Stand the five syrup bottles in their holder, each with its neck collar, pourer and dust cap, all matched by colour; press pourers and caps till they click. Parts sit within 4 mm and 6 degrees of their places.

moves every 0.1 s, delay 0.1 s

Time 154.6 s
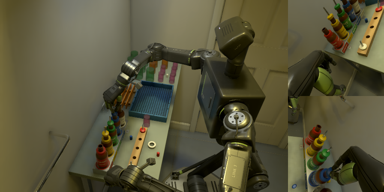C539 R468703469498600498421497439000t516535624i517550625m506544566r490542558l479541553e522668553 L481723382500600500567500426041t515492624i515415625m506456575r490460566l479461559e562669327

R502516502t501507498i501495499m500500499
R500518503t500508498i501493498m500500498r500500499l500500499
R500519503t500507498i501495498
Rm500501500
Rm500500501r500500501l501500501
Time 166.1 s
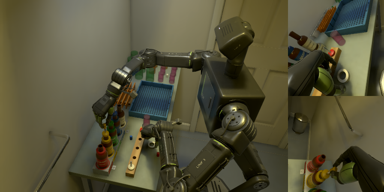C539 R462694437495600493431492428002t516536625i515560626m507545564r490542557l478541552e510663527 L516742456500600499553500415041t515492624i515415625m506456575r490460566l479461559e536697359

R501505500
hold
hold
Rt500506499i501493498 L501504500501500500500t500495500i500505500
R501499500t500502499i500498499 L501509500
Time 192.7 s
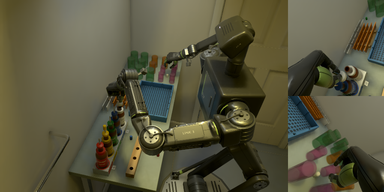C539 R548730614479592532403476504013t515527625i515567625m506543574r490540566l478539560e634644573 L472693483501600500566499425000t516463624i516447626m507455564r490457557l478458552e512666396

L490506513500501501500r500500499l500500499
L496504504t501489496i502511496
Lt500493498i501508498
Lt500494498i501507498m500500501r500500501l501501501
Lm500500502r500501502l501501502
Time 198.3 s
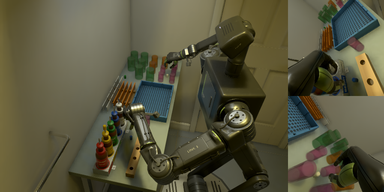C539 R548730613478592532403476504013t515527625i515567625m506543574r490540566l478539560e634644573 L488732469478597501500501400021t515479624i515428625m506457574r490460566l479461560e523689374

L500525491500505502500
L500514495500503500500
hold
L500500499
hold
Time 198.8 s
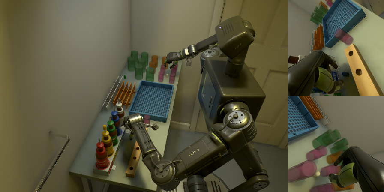C539 R548730614478592532403476504013t515527625i515567625m506543574r490540566l478539560e634644573 L488740467477597501495500400021t515479624i515428625m506457574r490460566l479461560e525692373

hold
L500504500500500501500t500495500i500505500
L500509500
L501514500t500495500i500505500
L501515501t500496500i500505500
L500513500t500496500i500505500
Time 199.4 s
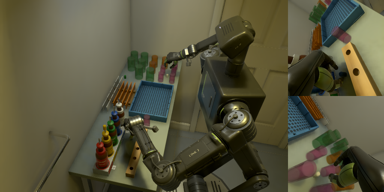C539 R548730614478592532403476504013t515527625i515567625m506543574r490540566l478539560e634644573 L488746467476597501495500400013t516473624i515433626m506457574r490460566l479461560e526694374

L500509499t499496500i500506500e500501502
Lt499496500i500506500
L500501499t499496500i500506500
Lt500496500i501506500
Lt500495500
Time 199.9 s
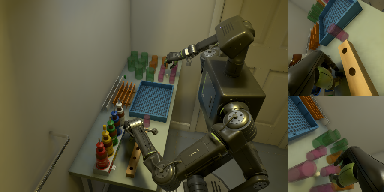C539 R548730614478592532403476504013t515527625i515567625m506543574r490540566l478539560e634644573 L488749467476597501495500400004t515468625i516441626m506457574r490460566l479461560e526695374

Lt501496499i501505498
L500499499t501493498i501508497m500500497r500500497l500500498
Lt501493497l501500497
Lt501491497i501509497m500500497r500500497
Li501509498m500500497r500500497l501499497
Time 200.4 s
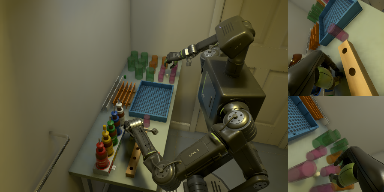C539 R548730614478592532403476504013t515527625i515567625m506543574r490540566l478539560e634644573 L488748467476597501495500400003t515467624i516443626m506457572r490460563l479461557e526695374

Lm500500497r500500497
L500497499
L500487499m500500497r500499497l500500498
L499474499
L498461500500499500500m500500497l500499498
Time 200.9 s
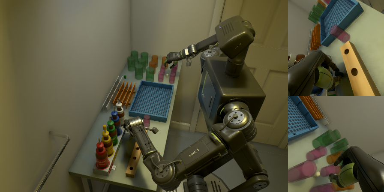C539 R548730614478592532403476504013t515527625i515567625m506543574r490540566l478539560e634644573 L488745467476597501495500400002t515467624i516443626m506456568r490460559l479460554e526694374

L497451501500498500500
L495447501500497500500t501492498m500499498r500499499
L494447501500496500500
L492447501500495500500
L490447502500494500500e487469507
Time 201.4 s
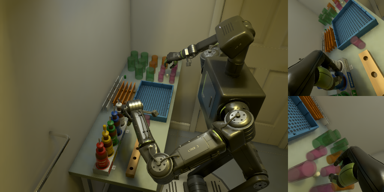C539 R548730614478592532403476504013t515527625i515567625m506543574r490540566l478539560e634644573 L485715468475597500501500400003t515467624i516443626m506455565r490459558l479459553e519680374

L486448503500492500500
L481451503500489500500
L476459503500487500500
L472470502500486500500
L475483502500489500500
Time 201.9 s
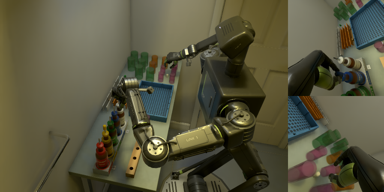C539 R548730614478592532403476504013t515527625i515567625m506543574r490540566l478539560e634644573 L473691470476597495522500403003t515467624i516443626m506455565r490459558l479459553e514665381

L482494501500493501500
L491499499500496501500
hold
hold
hold
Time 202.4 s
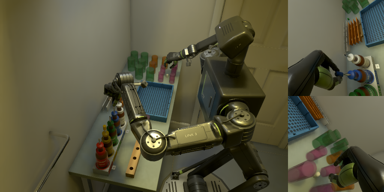C539 R548730614478592532403476504013t515527625i515567625m506543574r490540566l478539560e634644573 L468690470477597493529500404003t515467624i516443626m506455565r490459558l479459553e513663383

L501499499
hold
L500500499501500500500
L499501499504500501500
L499503499506500501500
L499505500505500500500
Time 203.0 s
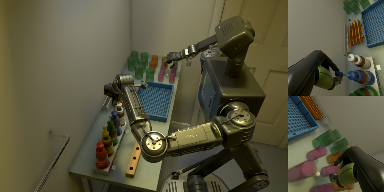C539 R548730614478592532403476504013t515527625i515567625m506543574r490540566l478539560e634644573 L468691471476597498529505405003t515467624i516443626m506455565r490459558l479459553e513666382

L500506499
L500506499
L501505499
hold
L501500499
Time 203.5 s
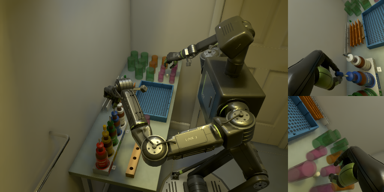C539 R548730614478592532403476504013t515527625i515567625m506543574r490540566l478539560e634644573 L468694471476597499529507405003t515467624i516443626m506455565r490459558l479459553e514668381

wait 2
L500502499
L500506499
L501507499
L501505499
hold
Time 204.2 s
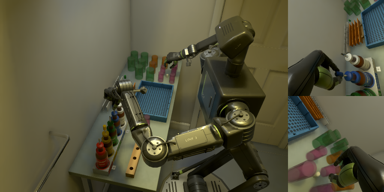C539 R548730614478592532403476504013t515527625i515567625m506543574r490540566l478539560e634644573 L468696471476597499529506405003t515467624i516443626m506455565r490459558l479459553e514670381

hold
R500505498 L500499499t501494499i501507498r500499500
R500512496500500501500 L500498499t500498499i500502499
R500519497 Lt500501500i500499500r500501500
R501525498 Lt500503500i500497500r500501500
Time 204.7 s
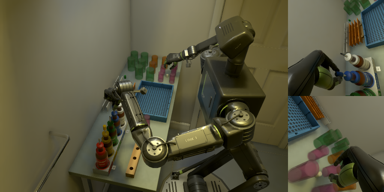C539 R548733613478592532403475504013t515527625i515567625m506543574r490540566l478539560e635648572 L468696471476597499529506405004t515468625i516443626m506455565r490458558l479459553e514670381

R500526499 L501497499t500505500i499495500
R500523499 L501496499t500508500i499489499m500502503r500500503l500501502
R500517499 Lt500504500i499492499m500501505r500501504
R501511499 L500498499t501499500i500496500m500500505l500501505
R501505498 Lm500499504
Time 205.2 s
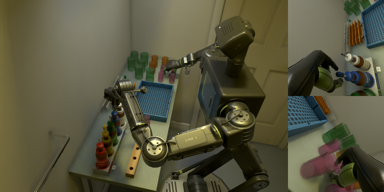C539 R548747613477592532403475504013t515527625i515567625m506543574r490540566l478539560e635662573 L468696471476597499529507405015t515475624i515433625m506457568r491460561l479460554e514669381

Lt500498500i500501500m500499503r500500502l500501504
Lm500500502l500500502
Lm500500502r500500502
Rt499506500i500495500 Lm500500502r500500502
Lm500500502
Rt500506500i500495500 Lr499500502l501500501
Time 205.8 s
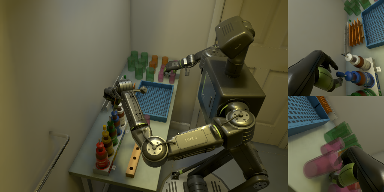C539 R548748613478592532403475504009t515530625i515564626m506543574r490540566l478539560e635662573 L468695471476597499529507405013t515473624i515433626m506456573r491460564l478461559e514669381

Rt500506500i500495500
Rt500505500i500495500
Rt500502499i500497499
Rt501506498i501493498m500500498r500500499l501501498
Rt501508497i501492497m500500497r500500497l501500497
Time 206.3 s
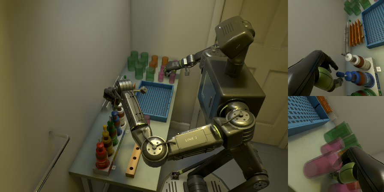C539 R548748613478592532403475504003t515534625i515560626m506543574r490540566l478539560e635662573 L468695471476597499529507405013t515473624i515433626m506456574r490460566l479461560e514669381

Rt501509498i501492498m500500497l501500497
Rm500500497r500500497l501500497
Rm500500497r500500497
Rm500500497l500500498
Rt501508497m500500497r500500497l500500498
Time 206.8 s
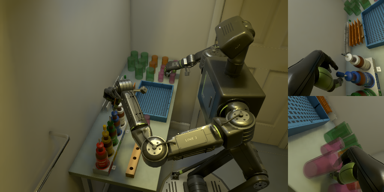C539 R548748613478592532403475504002t515535625i516559626m506544570r490540561l479539555e635662573 L468695471476597499529507405013t515473624i515433626m506456574r490460566l479461560e514669381

R500497500 L501497499t500505500i500495500
R500487500m500500497r500501498l500501498 L501487499
R500474499 L503478498
R499462496 L515483493501501499500e501490491
R494456492500499500500m500501498r500501499l500501499 L528494488501501497500
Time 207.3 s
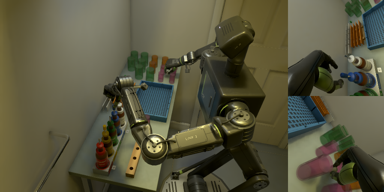C539 R548740613478592532403475504002t515535624i516559626m506544566r490541558l478540553e635657573 L469690471476597500529507405020t515477625i515429626m506456574r490460566l479461560e514667381

R485459483500496500500 L537508483500501495500
R475466474500493501500 L542521480500501495500
R469473468500491501500 L541529480500501495500
R468478465500491500500 L539532481500501495500
R468482463500491500500 L538534480500502495500
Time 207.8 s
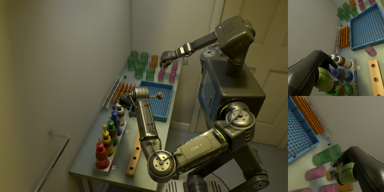C539 R534721598474592529404475492002t515535624i516559626m507545564r490541558l478541552e631640574 L492701460485599500528505404020t515478624i515428626m506456574r490460566l479461560e521674365

R468483462500490500500 L537535479500502496500
R468484461500490500500 L535537479499501496500
R469486460500491500500 L533538480500501496500
R470486459500491501500 L532539480500502496500
R471486458500491501500 L530539479500502495500
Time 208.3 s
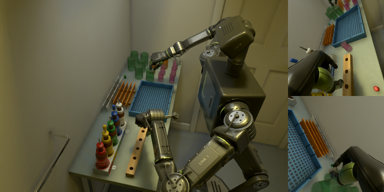C539 R518713579470592524406476476002t515535624i516559626m507545564r490541558l478541552e623640579 L510720450492600501526503403020t515478624i515428626m506456574r490460566l479461560e532683354

R472486457500492501500 L528539480500501494500
R473487457500492500500 L525536482499501495500e522508484
R473487457500492500500 L519527486499501497500
R474487456500492500500 L512517491500501498500
R475486455500493501500 L506508495
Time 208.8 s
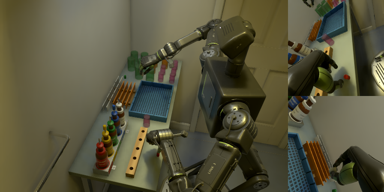C539 R501706553466592519412475460002t515535624i516559626m507545564r490541558l478541552e603647587 L523739441500600500523500403020t515478624i515428626m506456574r490460566l479461560e546690344

R476487454500493501500
R477487454500493500500
R478486453500493500500
R479486453500493500500
R481486453500494500500
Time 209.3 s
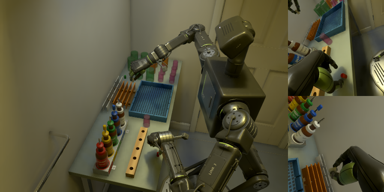C539 R489700530464592515417475449002t515535624i516559626m507545564r490541558l478541552e583655589 L524740440500600500523500403020t515478624i515428626m506456574r490460566l479461560e546690343

R482486452500494501500e448510489
R483486452500494501500
R484486451500494500500
R485487451500495500500
R487488454500495500500
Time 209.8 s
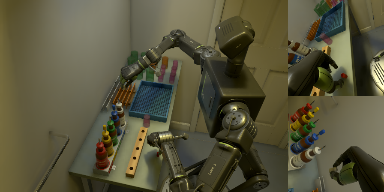C539 R478692501463592510424476440002t515535624i516559626m507545564r490541558l478541552e548661579 L523740440500600500523500403020t515478624i515428626m506456574r490460566l479461560e546690343

R489489458500496501500
R493493468500497501500
R496496479
R498498491499499500500
hold
